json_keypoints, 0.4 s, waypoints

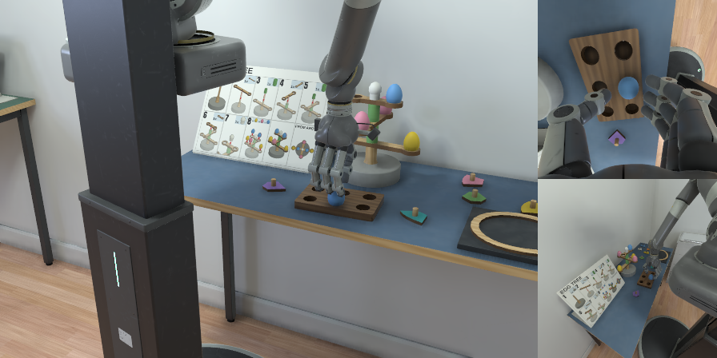R 391 -162 82, 0 0 -100, -99 -13 0, 55, tips 0 -40 176, 30 38 178, 0 38 178, -30 38 178. Base. Camera -738 -926 668, 69 61 -39, 66 -75 -1
{"arm": {"points": [391.3, -161.9, 201.8, 428.2, -157.6, 81.7, 354.1, -167.1, 81.8], "thumb": [0.0, -39.9, 175.8], "index": [30.3, 37.6, 178.3], "middle": [0.0, 38.1, 177.9], "ring": [-30.3, 37.8, 178.4]}, "base": [0.0, 0.0, 0.000]}

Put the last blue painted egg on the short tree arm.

{"arm": {"points": [389.7, -163.9, 167.0, 427.1, -159.7, 47.0, 352.1, -169.1, 47.0], "thumb": [0.0, -39.4, 175.7], "index": [30.3, 37.0, 177.8], "middle": [0.0, 38.5, 177.8], "ring": [-30.3, 37.8, 178.5]}, "base": [0.4, 0.0, 0.000]}
